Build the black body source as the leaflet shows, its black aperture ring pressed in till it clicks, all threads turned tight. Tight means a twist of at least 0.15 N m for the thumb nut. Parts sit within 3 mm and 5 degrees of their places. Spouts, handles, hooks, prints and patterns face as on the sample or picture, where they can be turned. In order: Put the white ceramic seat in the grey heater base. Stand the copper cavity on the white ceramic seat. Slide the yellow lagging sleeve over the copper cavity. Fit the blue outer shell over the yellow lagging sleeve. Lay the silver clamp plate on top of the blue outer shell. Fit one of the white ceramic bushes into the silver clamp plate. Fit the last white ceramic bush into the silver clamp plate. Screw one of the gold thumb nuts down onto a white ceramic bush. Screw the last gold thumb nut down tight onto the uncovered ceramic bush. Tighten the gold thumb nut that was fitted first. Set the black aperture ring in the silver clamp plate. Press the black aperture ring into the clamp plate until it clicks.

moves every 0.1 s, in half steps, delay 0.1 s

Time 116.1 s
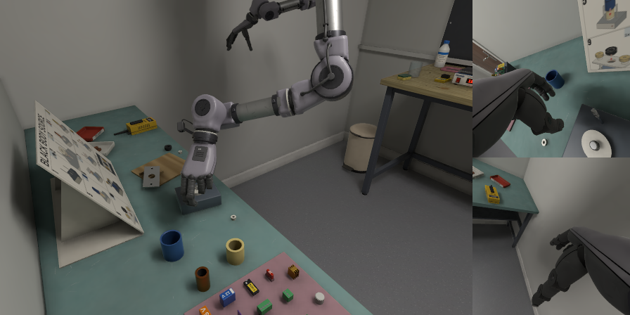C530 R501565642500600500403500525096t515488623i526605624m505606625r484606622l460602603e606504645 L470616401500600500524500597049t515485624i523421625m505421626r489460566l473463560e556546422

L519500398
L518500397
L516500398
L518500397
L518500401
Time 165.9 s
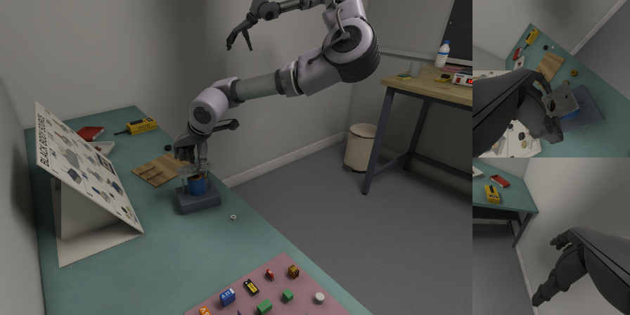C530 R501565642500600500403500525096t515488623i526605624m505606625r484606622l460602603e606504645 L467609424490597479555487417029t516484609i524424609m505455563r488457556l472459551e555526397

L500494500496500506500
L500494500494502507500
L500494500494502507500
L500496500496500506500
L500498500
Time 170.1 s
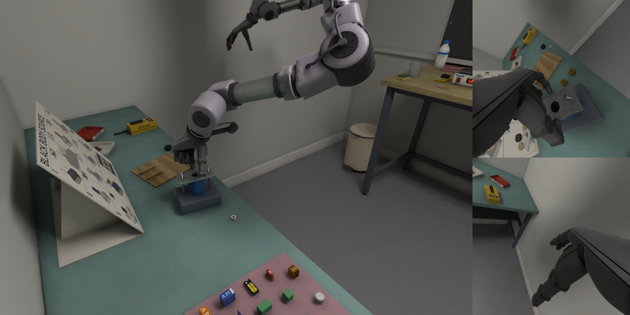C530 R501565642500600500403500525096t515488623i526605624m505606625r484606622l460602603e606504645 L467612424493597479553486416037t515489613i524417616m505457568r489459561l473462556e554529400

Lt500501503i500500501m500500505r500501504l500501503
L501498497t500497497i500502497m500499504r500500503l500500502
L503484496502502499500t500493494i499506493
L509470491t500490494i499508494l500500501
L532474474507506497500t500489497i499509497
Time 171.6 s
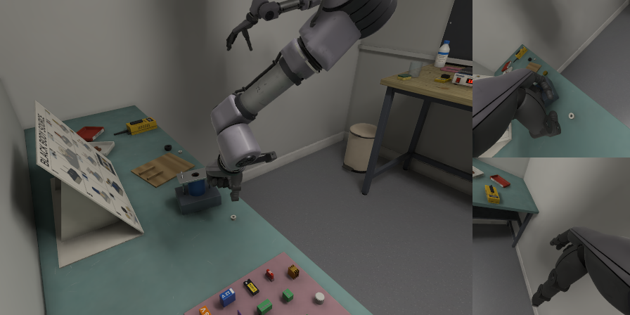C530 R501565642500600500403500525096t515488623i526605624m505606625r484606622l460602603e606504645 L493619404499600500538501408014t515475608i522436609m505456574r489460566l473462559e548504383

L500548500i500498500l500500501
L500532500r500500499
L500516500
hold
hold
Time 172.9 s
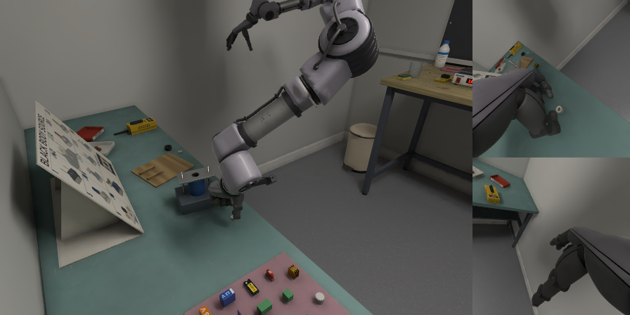C530 R501565642500600500403500525096t515488623i526605624m505606625r484606622l460602603e606504645 L493634405500600500538500408013t516473608i523433609m505456575r489460566l473462560e551525396

L500534500
L500526500
L500512500
L500504500
hold
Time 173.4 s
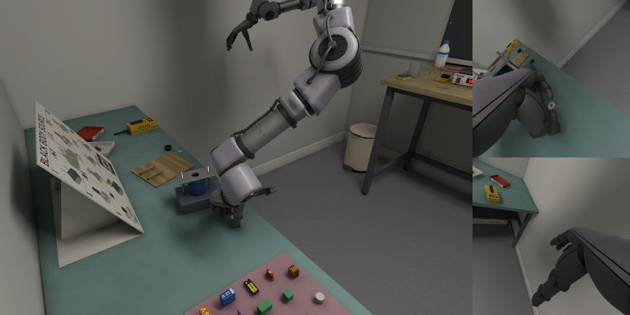C530 R501565642500600500403500525096t515488623i526605624m505606625r484606622l460602603e606504645 L493639404500600500538500407013t516473608i523433609m505456575r489460566l473462560e549531401

hold
Lt500498500i500501500
Lt500495500i500505500
hold
Li500505500
Li500505500
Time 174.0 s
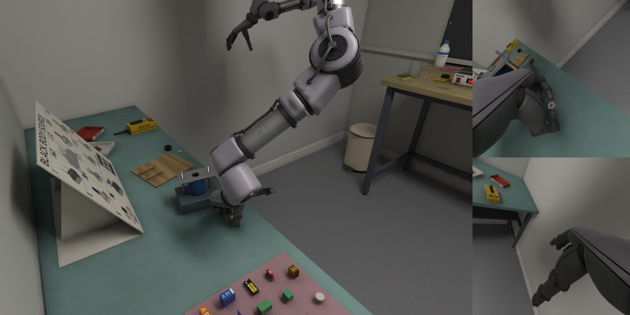C530 R501565642500600500403500525096t515488623i526605624m505606625r484606622l460602603e606504645 L493639405500600500538500408007t516469608i522438609m505456575r489460566l473462560e549531401

Lt500499500i500505500
Lt500498500i500505500
Lt500501500i500501500
Lt501498498i500502498m500500498r500500499l500500499
Lt501496498i500503497m500500497r500500497l500500497
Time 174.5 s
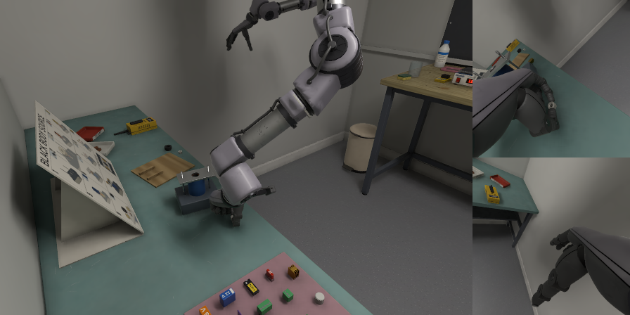C530 R501565642500600500403500525096t515488623i526605624m505606625r484606622l460602603e606504645 L493639405500600500538500408004t515469609i522443610m505456575r489460566l473462560e549531401

L500498500m500500497
L500482500t501495499i500504499m500500497r500500497l500500497
L500462500m500500497r500500497l500500498
L496442502500502500500t500495499m500500497l500500498
L492426511500506500500i499505498m500500497r500500497l500500498
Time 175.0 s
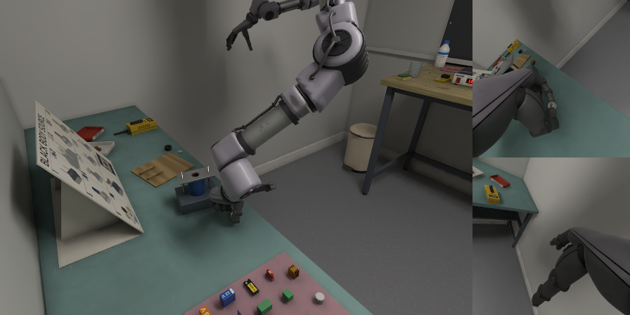C530 R501565642500600500403500525096t515488623i526605624m505606625r484606622l460602603e606504645 L493634405500600500538500407003t516467608i522443609m505456570r489460561l473462555e552524395

L481422525500514500500m500500497l500499498
L470422540502520499500m500500497r500499497l500499498
L460432552502526499500
L455438559500530500500t502495498m500500497r500499498l500499498
L450442563500532500500
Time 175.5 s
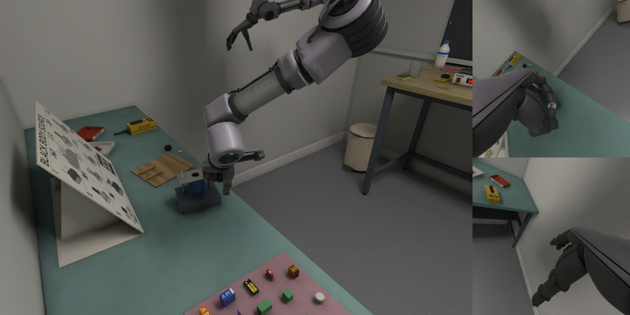C530 R501566642500600500403500525096t515488623i526605624m505606625r484606622l460602603e606504645 L486614414500600500521500402002t515467608i522443610m505456565r488459557l473461553e547511387

L452446562502530499500
L459462554502526499500m500499499r500498499l500499499
L468482544500522500500
L481504525500512500500
L491518509
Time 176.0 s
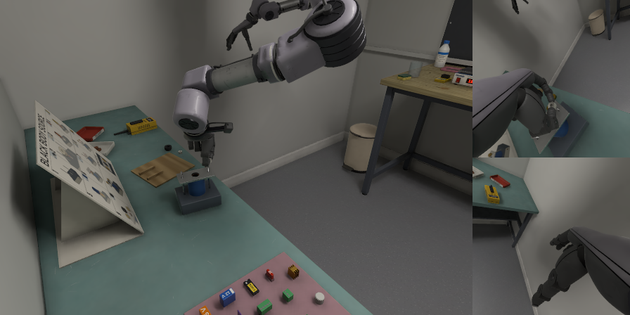C530 R501565642500600500403500525096t515488623i526605624m505606625r484606622l460602603e606504645 L476605428500600500498500400003t515467608i522443610m505455563r488457555l472460551e542520393

L500516500
hold
hold
L500500500
L500500500500502500500
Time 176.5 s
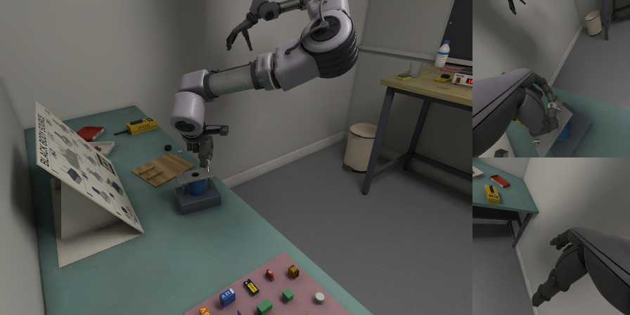C530 R501565642500600500403500525096t515488623i526605624m505606625r484606622l460602603e606504645 L475607428500600500497500400003t515467608i522443610m505455563r488457555l472460551e543523394

hold
L500500500
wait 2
L500508500
L501514502
L501516502
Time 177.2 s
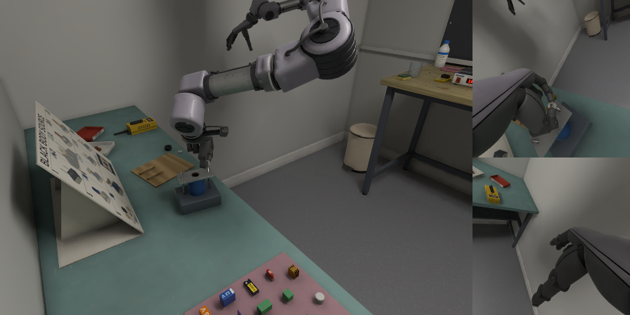C530 R501565642500600500403500525096t515488623i526605624m505606625r484606622l460602603e606504645 L475609428500600500497500400003t515467608i522443610m505455563r488457555l472460551e543525396

L500512500
hold
L502502499
hold
hold
L499510498
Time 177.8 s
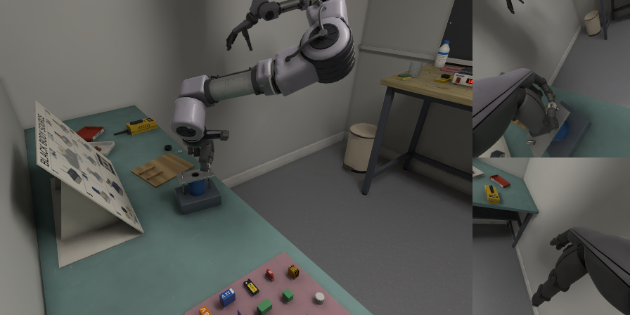C530 R501565642500600500403500525096t515488623i526605624m505606625r484606622l460602603e606504645 L475610428500600500497500400003t515467608i522443610m505455563r488457555l472460551e543526397

L499518498
L501520502
L498518501
hold
hold
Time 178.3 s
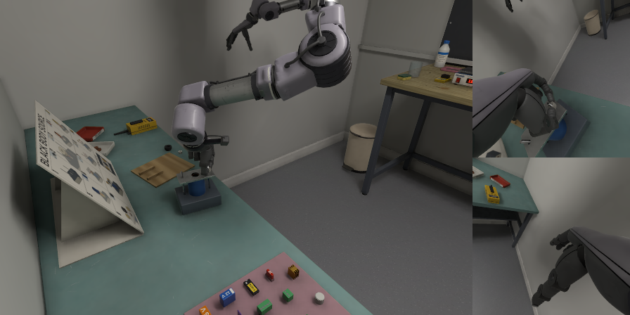C530 R501565642500600500403500525096t515488623i526605624m505606625r484606622l460602603e606504645 L475614428500600500497500400003t515467608i522443610m505455563r488457555l472460551e543530400

hold
hold
hold
Lt501498499i500503498
Lt500500501i500501500
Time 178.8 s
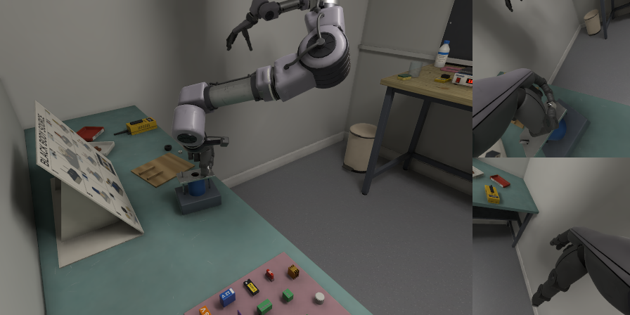C530 R501565642500600500403500525096t515488623i526605624m505606625r484606622l460602603e606504645 L475614428500600500497500400003t515467608i522443610m505455563r488457555l472460551e543530400

Lt500501500i500499500
hold
Lt500501500i500499500
Lt500501500i500498500
Lt500505500i500494500m500500501
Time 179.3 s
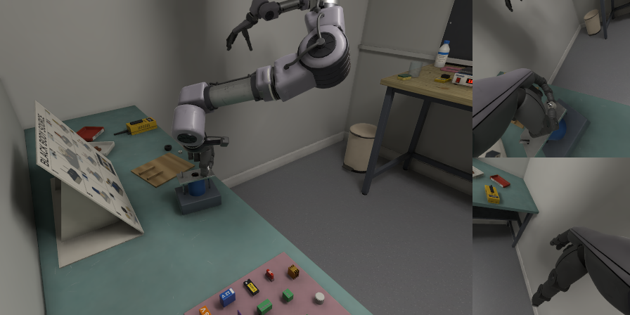C530 R501565642500600500403500525096t515488623i526605624m505606625r484606622l460602603e606504645 L475614428500600500497500400005t515469608i522442610m505455563r488457555l472460551e543530400

Lt501507500i501491500m500501505r500502505l500501504
Lt501505500m500502507r500501505l501503505
Lt500501500m500501507r500501505l501502506
Lt500498500i500498500m500500506r500501505l500501505
Lr500501505
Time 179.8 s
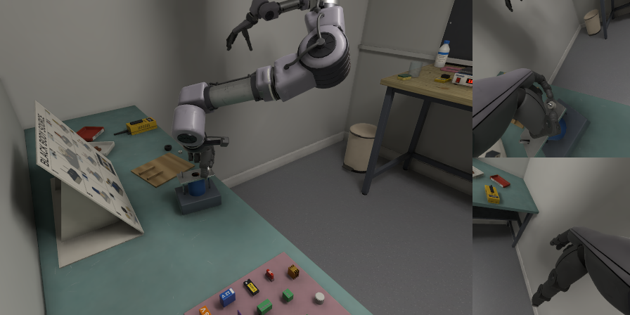C530 R501565642500600500403500525096t515488623i526605624m505606625r484606622l460602603e606504645 L475614428500600500497500400014t516474608i523433610m505457570r488458561l473462557e543530400

Lt501496499i500504499r500501503
Lt501491497i499510496m500500498r500500499l500500498
Lt501486494i499514493m500500497r500500497
L500490500t501490496i500509495r500500498
L501472502t500499500i500499501m500500501r500500501l500500501
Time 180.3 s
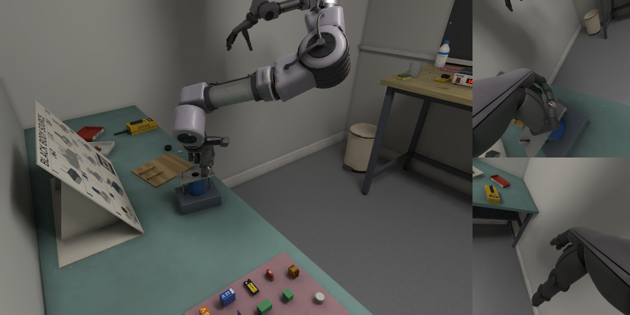C530 R501565642500600500403500525096t515488623i526605624m505606625r484606622l460602603e606504645 L475614428500600500497500400002t516466606i522441606m505456570r489459562l473462557e543529400

L491464518500494500500t500507502i501493503m500500503r500501503l500500502
L477470546500486500500t500510503i501490504m500500504r500501503l500500503
L466488573502480499500t500509502
L458508584501476502500t499504500m500500501l500500501
L453518588501474502500i500499500
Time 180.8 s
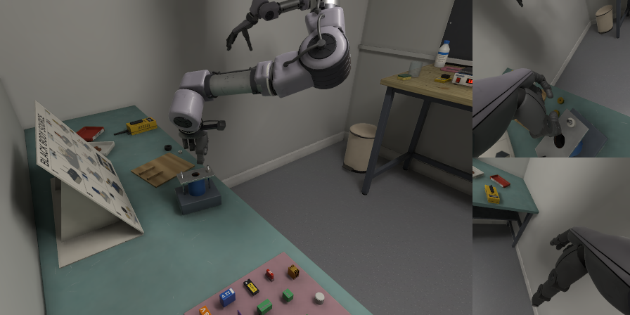C530 R501565642500600500403500525096t515488623i526605624m505606625r484606622l460602603e606504645 L470608439501600500508500400017t516476609i523432610m505457574r489460566l473462560e543530401

L453520593500472500500t500499500
L454520590500472500500
L455520592498474501500
L454520590498474501500
L455520592500474500500
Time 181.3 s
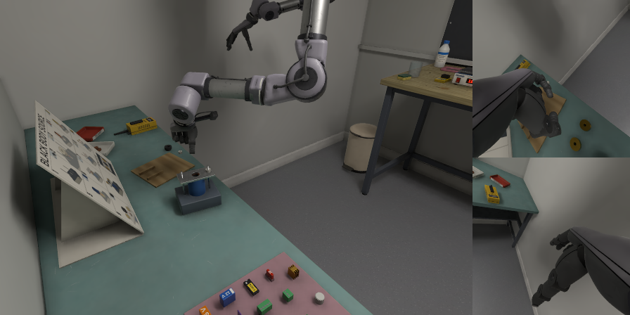C530 R501565642500600500403500525096t515488623i526605624m505606625r484606622l460602603e606504645 L457614466501600500534500406016t516476609i523432610m505457574r489460566l473462560e540551433

L453522593501472502500
L454520590499474503500
L454520590498474501500
L452520591500472500500
L459524581501476502500
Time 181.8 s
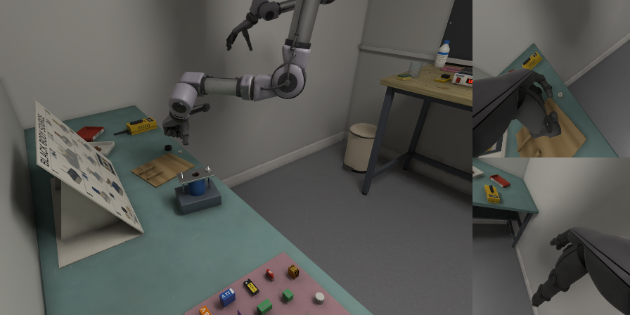C530 R501565642500600500403500525096t515488623i526605624m505606625r484606622l460602603e606504645 L444620490501600501557500418016t516476609i523432610m505457574r489460566l473462560e534556461

L468530564499482503500
L480534542498488501500
L491530518
L499522503
L501512497
